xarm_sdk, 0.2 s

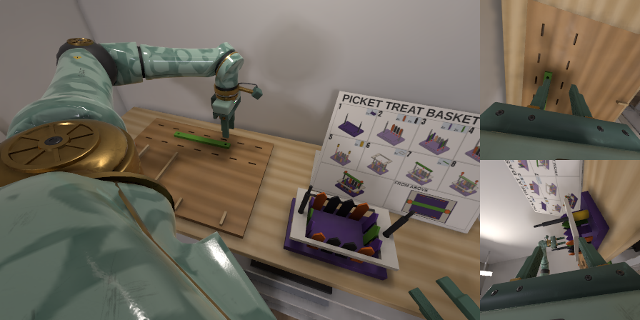R 447 -73 930, 32 95 0, -1 0 -100, 70. L 399 516 948, -1 -1 -100, -81 -58 1, 38. Base. Head 54 47. Camera 115 65 1370, 40 55 -73, 81 -59 0
right.set_servo_cartesian([446.6, -72.8, 930.4, -90.2, 0.3, -18.8])
right.set_gripper_position(540)
left.set_servo_cartesian([399.4, 516.4, 948.0, 179.3, 0.2, -54.2])
left.set_gripper_position(295)
base.move(0.0, 0.0, 0.0)
head.move(53.8, 46.7)

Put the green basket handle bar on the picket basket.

right.set_servo_cartesian([446.8, -72.8, 930.4, -90.2, 0.3, -18.8])
left.set_servo_cartesian([384.3, 564.9, 923.5, 179.5, 0.3, -54.3])
base.move(0.0, 0.1, 0.0)
